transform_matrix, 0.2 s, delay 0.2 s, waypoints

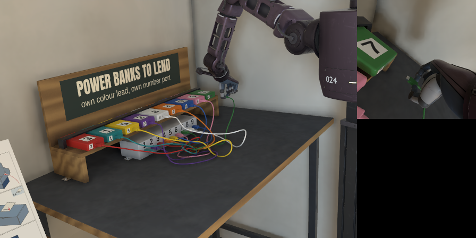R 21 -603 938, -4 -7 -100, -95 -32 6, 2, tips 16 28 90, 18 47 91, 5 38 53, -9 36 47, -18 35 43. Base. Camera 960 604 1322, -48 -83 -29, -85 52 -9
matrix: 0.320 -0.947 -0.038 0.021 -0.946 -0.316 -0.071 -0.603 0.055 0.059 -0.997 0.938; gripper: 0.002; thumb: 0.016 0.028 0.090; index: 0.018 0.047 0.091; middle: 0.005 0.038 0.053; ring: -0.009 0.036 0.047; little: -0.018 0.035 0.043
base: 0.000 0.000 0.000

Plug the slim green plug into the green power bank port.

matrix: 0.295 -0.954 -0.056 0.033 -0.951 -0.287 -0.115 -0.641 0.094 0.088 -0.992 0.934; gripper: 0.001; thumb: 0.017 0.038 0.085; index: 0.018 0.036 0.083; ring: -0.008 0.036 0.047; little: -0.018 0.034 0.044
